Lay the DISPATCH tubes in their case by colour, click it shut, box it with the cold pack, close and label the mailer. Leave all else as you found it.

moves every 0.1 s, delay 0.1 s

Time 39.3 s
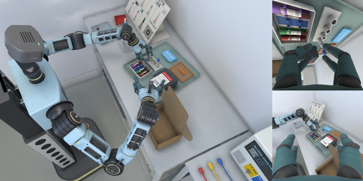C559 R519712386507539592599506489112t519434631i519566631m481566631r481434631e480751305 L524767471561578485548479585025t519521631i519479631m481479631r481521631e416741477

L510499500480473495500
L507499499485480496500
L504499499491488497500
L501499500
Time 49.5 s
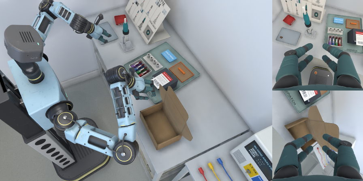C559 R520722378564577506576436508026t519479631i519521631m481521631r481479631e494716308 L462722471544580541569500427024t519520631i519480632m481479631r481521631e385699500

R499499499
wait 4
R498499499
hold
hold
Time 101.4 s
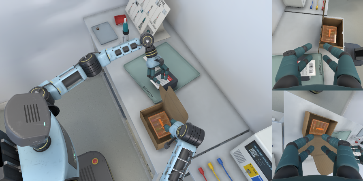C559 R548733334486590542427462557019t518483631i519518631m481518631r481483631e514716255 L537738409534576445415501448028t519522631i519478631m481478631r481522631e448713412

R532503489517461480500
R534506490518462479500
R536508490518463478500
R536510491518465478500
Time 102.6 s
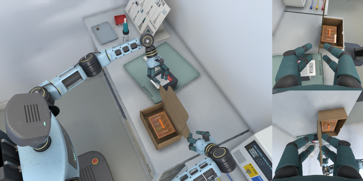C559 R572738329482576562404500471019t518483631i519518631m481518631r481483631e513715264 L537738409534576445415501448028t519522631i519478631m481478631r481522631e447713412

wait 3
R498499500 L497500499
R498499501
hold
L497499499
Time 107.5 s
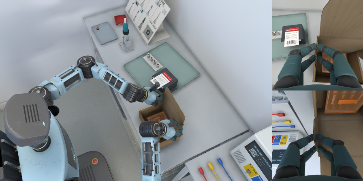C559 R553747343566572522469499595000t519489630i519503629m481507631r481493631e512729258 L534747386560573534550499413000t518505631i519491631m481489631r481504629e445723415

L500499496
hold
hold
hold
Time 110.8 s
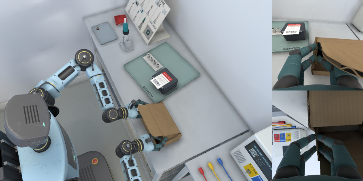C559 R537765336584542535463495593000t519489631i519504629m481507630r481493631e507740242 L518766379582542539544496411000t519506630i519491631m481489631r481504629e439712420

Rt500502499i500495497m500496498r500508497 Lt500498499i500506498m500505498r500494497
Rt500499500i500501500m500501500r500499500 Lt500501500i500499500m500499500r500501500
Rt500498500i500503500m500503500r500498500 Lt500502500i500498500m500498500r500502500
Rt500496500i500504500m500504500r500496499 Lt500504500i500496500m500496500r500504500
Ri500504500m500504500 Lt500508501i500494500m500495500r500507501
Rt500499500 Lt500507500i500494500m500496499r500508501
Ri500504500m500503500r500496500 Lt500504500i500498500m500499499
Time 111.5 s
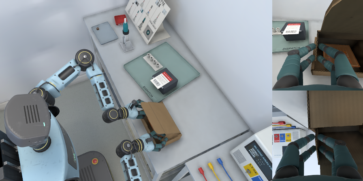C559 R538765337584542535463496593007t519485631i519508630m481511630r481489631e507740242 L519766380582543539545496411010t519512631i519486631m481484632r481509630e440712420

Lm500501500r500504501
Ri500503500 Lm500502500
Ri500503501 Lr500502501
Ri500503501m500501500
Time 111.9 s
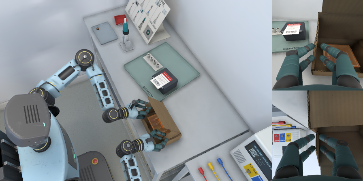C559 R538765336584542535463496593011t519485631i519513630m481514630r481485631e507740242 L519766380582542539545496411013t519515631i519485631m481485631r481514631e440712420

hold
Ri500502501m500501501
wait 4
R499499500498500501500 L499499500500500502500
R500499500497500501500 L500499500
L500499500501500502500
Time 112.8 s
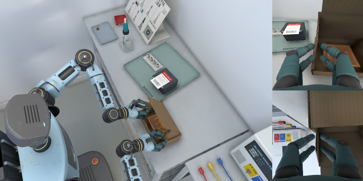C559 R538765336583543534463497593013t519485631i519515631m481515631r481485631e507740243 L519766380581543539545497411013t519515631i519485631m481485631r481515631e440712420

hold
hold
hold
R494498497 L493496497
R488496495 L486492496499500501500
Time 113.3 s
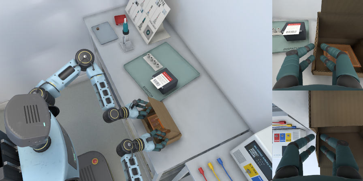C559 R538765336583544534463498593013t519485631i519515631m481515631r481485631e507740243 L519766380581544539545498411013t519515631i519485631m481485631r481515631e440712419

R478489492503502502500 L474487497495503503500
R471481491507505504500 L466484504490506505500
R470474495513510509500 L466484520483511509500
R473470501519515512500 L474487536477515513500
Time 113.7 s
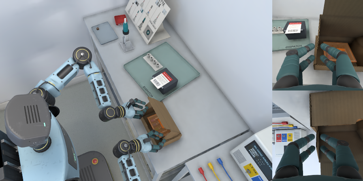C559 R532762334583545533466493594013t519485631i519515631m481515631r481485631e507741243 L511762379580549534542495409013t519515631i519485631m481485631r481515631e430709426

R478467508523518515500 L490489549472519516500
R480464513526520516500 L508490554469520516500
R482462515527520517500e501506543 L531491549469519514500
R482460516527520517500 L552493542470517511500
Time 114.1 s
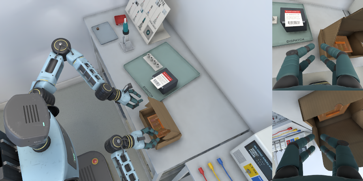C559 R525752337581550530487467593013t519485631i519515631m481515631r481485631e507744253 L508761393572569503527476407013t519515631i519485631m481485631r481515631e406707433

R483460517527520517500e504488545 L567495535473515509500
R483460518527520517500e512461537 L573498530476514509500
R485461520526520516500e514446532 L572500524478513508500
R487463522525519516500e511446528 L566502519479513507500
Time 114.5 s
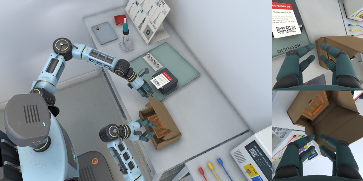C559 R520740342578556528514441579013t519485631i519515631m481515631r481485631e510736266 L528761404560575472517453413013t519515631i519485631m481485631r481515631e422708429

R490465526525519516500e504458530 L554503513482511506500
R493467530526519516500e499469531 L541503508486508504500
R495468533526519516500e496473531 L524503503491505502500
R496471534525518516500e495473527 L512502500
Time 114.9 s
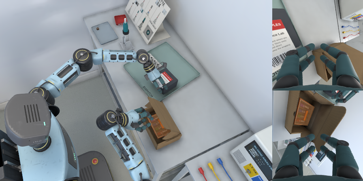C559 R517729351574562528540427556013t519485631i519515631m481515631r481485631e511724276 L545761409550571451511439422013t519515631i519485631m481485631r481515631e443716416

R496475529521515513500e496472520 L503501499
R497481523517511510500e497476513 L500500499500500500500
R498488513511507506500e498484506
R500493506
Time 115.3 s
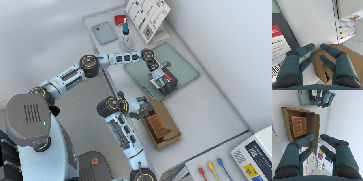C559 R516722360569565530558425531013t519485631i519515631m481515631r481485631e510716282 L546762409550570449510437423013t519515631i519485631m481485631r481515631e446717414

R500497501
hold
hold
hold
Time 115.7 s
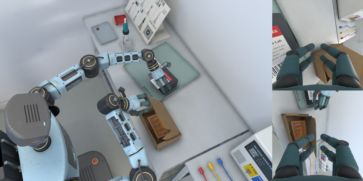C559 R516721362569566531560425527013t519485631i519515631m481515631r481485631e509715282 L547762409549570449511437423013t519515631i519485631m481485631r481515631e446717414

hold
L498499497
R500499498
hold
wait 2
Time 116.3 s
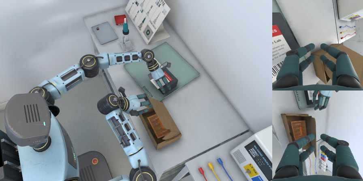C559 R516721361569566531560425527013t519485631i519515631m481515631r481485631e510715282 L546762409549570449511437423013t519515631i519485631m481485631r481515631e446717414

R504503501499500503500t500504500i500495500m500494500r500504500e501493498 L501500493t500496500i500504500m500505500r500495500
R509506503497500506500e501487496 L504502485e504497494
R512510505497501506500t500504500i500495500m500494500r500504500e503484493 L508506473t500496500i500504500m500505500r500494500e507500493
R512513504t500504500i500495500m500494500r500505500e502486493 L513510462t500496500i500504500m500505500r500494500
R508510502t500504500i500495500m500494500e501492496 L517515454t500496500i500504500m500505500r500495500
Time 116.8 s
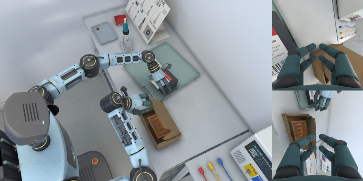C559 R519723363566570529563428529004t519490631i519510631m481509631r481489631e510711280 L548763404549570449511437423005t519510631i519489631m481490631r481510631e447717413

R504505501500500501500t500504500i500495500r500505500e501495496 L520518450t500496500i500504500m500505500r500495500
R501502499t500504500i500496500r500505500e501499497 L520521452t500496500i500504500m500504500
Rt500503499i500495498m500494497r500505498 L517522458i500504500
Rt500504498i500493497m500493496r500506497 L511519468t500497499i500505498m500507497r500493497
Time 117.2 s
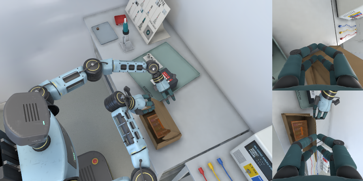C559 R520725363565571529564429529000t519493631i519507632m481506632r481493632e510709279 L554769390549570449511437423000t519506631i519492631m481493632r481506632e453720406

Rm500493497r500506497 L505514477t500497499i500506498m500508497r500492497
L501508487
L499503493i500505498r500493497
Lt500496498
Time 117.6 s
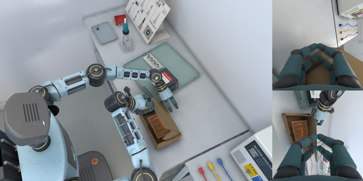C559 R520725363565571529564429529000t519494631i519506631m481505631r481493631e510709279 L557774383549570449511437423000t519506631i519493631m481494632r481506632e454721403

Rt500503499m500494497r500505498 Lm500507497
Ri500494497 Lm500506497r500494497
Lt500497499
Ri500495498m500495498
R502503501i500495498 L497499499
R504506502t500503499 L497500499
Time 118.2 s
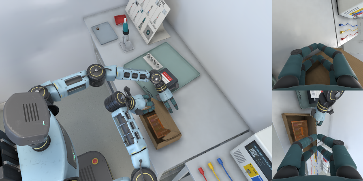C559 R520725363565571529564429529000t519493631i519506631m481505631r481493631e510709279 L557774382549570449511437423000t519506631i519493631m481494632r481506632e454722403

R506509503 L497500499t500498498r500495497
R505509502501499501500t500502499r500504498 Lm500505497
R503507501i500495498 Li500504498
R501506500
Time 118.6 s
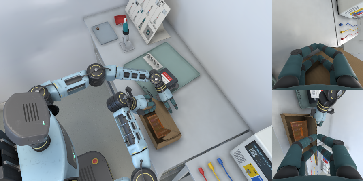C559 R522728364564571529565429529000t519494631i519505631m481504631r481494631e510711279 L556774382549570449511437423000t519506630i519493631m481494631r481506631e454722404

R498506498500500500500t500504498i500493497m500491496r500507497 Lt500497499
R495509497
R490512495t500504498
R487516494r500507497 Lr500496498
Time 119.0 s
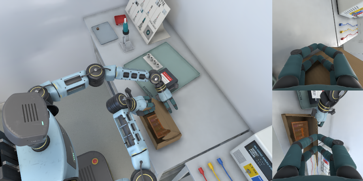C559 R520730364564571530564429529000t519494630i519504631m481504631r481494630e511712279 L556774382549570449511437423000t519506630i519493631m481494631r481506631e454722403

R485519493t500504498i500493496 Lt500498499m500504498
R484521492t500505498i500492496m500490496r500508497
R483523492500500499500
R484525492501500498500i500493497
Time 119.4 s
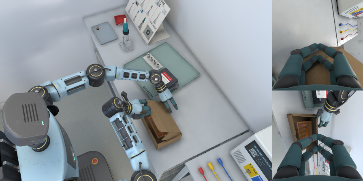C559 R515735361565570530564429529000t519494630i519504630m481503631r481494631e511715278 L556774382549570449510437423000t519506630i519493631m481493631r481506631e454722403

R486527493502500497500
R489528494502500496500 Li500503498
R492530496502500495500
R496531499503500494500e500512496
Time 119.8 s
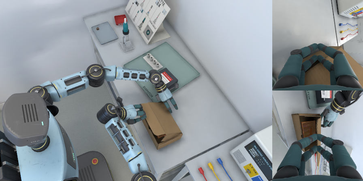C559 R511742359568567531561426528000t519494630i519504630m481503631r481494631e511719277 L556774383549570449510437423000t519506630i519493630m481493631r481506631e454722403

R500532501503500493500e500512496
R504532503504500493500e500510496
R506530504504500493500
R508528504504500493500m500493497
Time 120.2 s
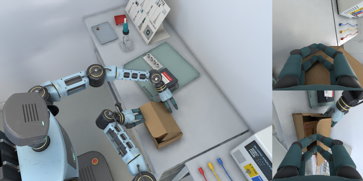C559 R511752360573560533555420525000t519494630i519502630m481502630r481494631e511722276 L557774383549570449510437423000t519506630i519493630m481493631r481506631e454722403

R511524505504500493500 Lm500504498
R514522506504500492500
R517518507504500492500r500509496 Lr500497498
R518515508504500492500t500506498i500492497
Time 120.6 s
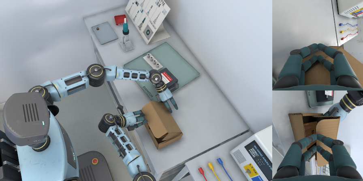C559 R515759362577553535548415521000t519493631i519504631m481502631r481492632e510726276 L556774383549570449510437423000t519506630i519493630m481493631r481506631e454722403

R515512507503500493500t500507497i500490496m500492496r500512495
R513510505503500494500t500508497i500489495m500490495r500514494
R510508504502500495500t500509496i500488494m500489494r500515493
R509507504502500496500t500510496i500487494m500488493r500515493
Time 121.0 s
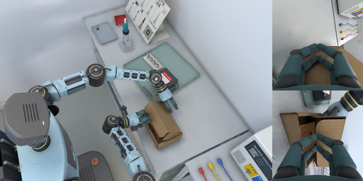C559 R520762364581546536542411519000t519493631i519504631m481503631r481492632e510727276 L556774383549570449510437423000t519506630i519493630m481493630r481506630e454722403

R507505502
hold
hold
Rt500504498i500495498m500496498r500507497
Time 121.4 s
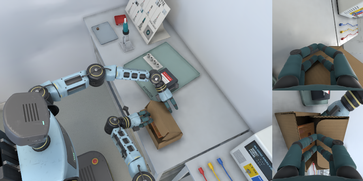C559 R522763364582544537540410518000t519493631i519504631m481503631r481492632e510728276 L556774383549570449510437423000t519506630i519493630m481493630r481506630e454721403

Rt500503498i500496498r500506497
Ri500497498m500496498
Rt500503498m500496498r500505497 L498498499
L497489499500499499500
R500499500500499500500 L495479499500498499500
Rt500503499 L489471495m500503498
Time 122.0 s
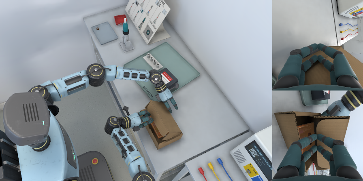C559 R522763364582544537540410518000t519492631i519505630m481504631r481492631e510728276 L556773383549570449511437423000t519506630i519493630m481493630r481506630e453720405

R499498499i500497499 L482468490
Rm500497498r500505498 L477468485
L475469483m500503499
R500499499 L475470481
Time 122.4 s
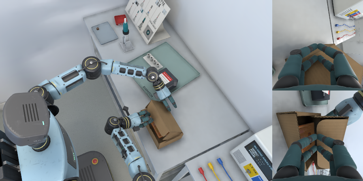C559 R522763364581544538540410518000t519492631i519505630m481504630r481492631e510728275 L551763380551570450511437423000t519506630i519493630m481493630r481506630e447713413

R500499499500499500500 L476472481
Rt500502499 L479477482
R500499498i500498499 L482484485
R500501498 L486492489
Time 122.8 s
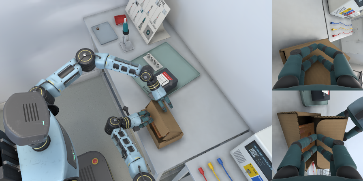C559 R522763364581544538540410519000t519492631i519505630m481504630r481492631e510728275 L545755375551570450511437423000t519506630i519493630m481493630r481506630e441707418

R500504499 L489498492
R500507499i500498499r500504498 L492503494
R500508500m500498499e500501500 L493505495
R499507499 L493507495
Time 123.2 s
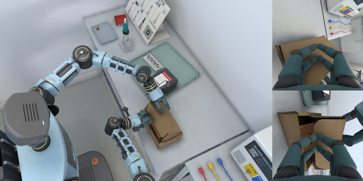C559 R522764364581544538540410519000t519492631i519505630m481504630r481491631e510728275 L542754373551570450511437423000t519506630i519493630m481493630r481506630e440706419

R498506499 L492507496
R498505498 L492508496
R497504498t500502499i500499499 L492508496
R496503497 L493508496
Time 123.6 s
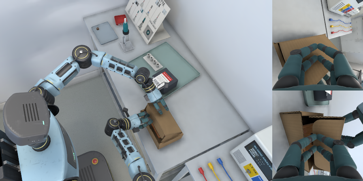C559 R521766364581544538540410519000t519492631i519504630m481504630r481491631e510729275 L540756372551570450511437423000t519506630i519493630m481494630r481506630e438706420

R494502496r500504498 L493508496
R492500495 L493509496
R490499494 L493509496500500501500
R485497492m500499499 L494509496
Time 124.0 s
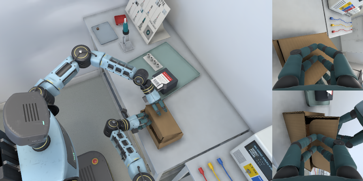C559 R519767363581544538540410519000t519492631i519505629m481504630r481491631e510729275 L538758371551570450511437423000t519506630i519493630m481494630r481507630e437707421

R481495490 L495509497
R477489483e501497498 L495510497e500501500
R475483477e503494494 L494512497r500497498
R479480474 L494513496
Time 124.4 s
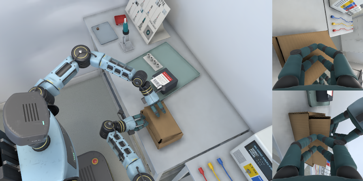C559 R514765360581544539540410519000t519492631i519505630m481505630r481492630e510729274 L537761370550570450512437423000t519506630i519493630m481494630r481507630e437707421

R485482476 L494513496
R491487483 L495514497
L496514497
Rt500502499 L496513498m500501499
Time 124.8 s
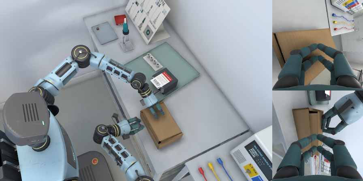C559 R509760353581544539540410519000t519492631i519505630m481505630r481492630e511728271 L535765369550570450512437423000t519506630i519493630m481494630r481507630e437708422

Rm500497499 L497512498
L497510498r500497499
Ri500497499 L498509499
hold
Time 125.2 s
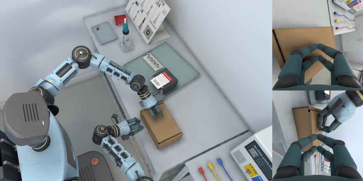C559 R509759352581544538540410519000t519492630i519506630m481505630r481492630e511727271 L534768369550570450512437423000t519506630i519493630m481495629r481508630e437710422

Rt500500501i500501501m500502501r500500501 L499504499
hold
Rt500501500i500501501
Rt500499499i500501500m500501500r500500499
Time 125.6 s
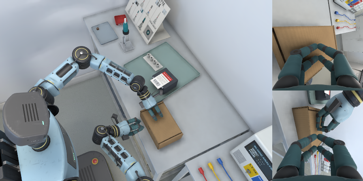C559 R509759352581544538540410519000t519492631i519507631m481507631r481491631e511728271 L534770369550570450512437423000t519506630i519493630m481495628r481508630e437710422

Rt500503498i500495497m500495497r500506497
Rt500505497i500493496m500492496r500508496 L499499499i500503499m500499501
Rt500501499i500498498m500498498r500503498 L499493499t500502500i500499499m500495501r500502499
Rt500492501i500509501m500508501r500493501 L498485502501501499500t500510500i500491500m500486502r500510500
Rt500486501i500515501m500515501r500486501 L492480512505507495500t500514501i500487501m500482502r500516501
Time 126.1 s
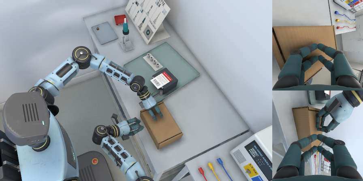C559 R509759352581544538540410519000t519492630i519506629m481506630r481493630e511728271 L534769369550570450512437423000t519508630i519492630m481493629r481509630e437709422

Ri500514501m500514501 L484479524509514491500r500513501
Ri500509501m500509501 L475484536513521487500m500493501r500507501
R500499501 L470489543515525485500m500498500r500501500
R505499506r500499500 L468492546516527484500t500500499i500499500m500501500
